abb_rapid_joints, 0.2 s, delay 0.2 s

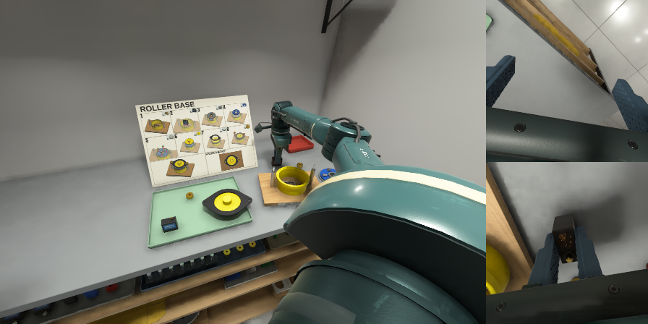R joints 64 67 -62 43 -100 87 -73, 433 -657 42, -1 1 -100, 72 -69 -1, 19. L joints 104 25 -70 89 -77 115 -111, 443 98 324, 0 0 -100, 0 100 0, 110. Torso joints 350. Base. Head -48 35. Camera 89 -65 495, 55 -61 -57, -74 -67 0
T_ROB_R: MoveAbsJ [64.2,67.4,-61.6,43.2,-99.6,86.5,-72.6], vmax, fine, tool0;
T_ROB_R: g_MoveTo 18.8;
T_ROB_L: MoveAbsJ [103.8,25.2,-70.4,89.2,-76.6,115.1,-110.8], vmax, fine, tool0;
T_ROB_L: g_MoveTo 110.0;
Set_torso [349.9];
Set_base [0.0,0.0,0.0];
Set_head [-47.9,34.9];

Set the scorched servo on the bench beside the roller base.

T_ROB_R: MoveAbsJ [62.9,66.2,-61.9,41.1,-99.4,84.4,-73.5], vmax, fine, tool0;
T_ROB_R: g_MoveTo 0.1;
T_ROB_L: MoveAbsJ [103.8,25.0,-70.5,89.0,-76.6,115.1,-110.8], vmax, fine, tool0;
Set_base [-0.2,0.0,0.0];
